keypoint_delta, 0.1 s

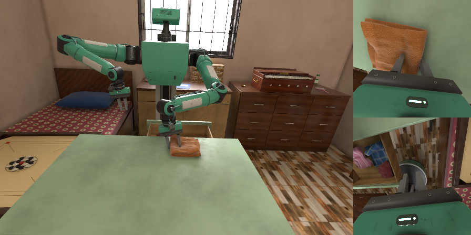R -301 426 1084, 15 99 -1, -99 15 -1, 22. L 11 521 836, 23 97 -1, -97 23 0, 43. Base. Camera 1320, 2 40 92, 100 -4 0

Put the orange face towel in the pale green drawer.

R500500500500500500500500500 L500503500514498500499498500 B500500500
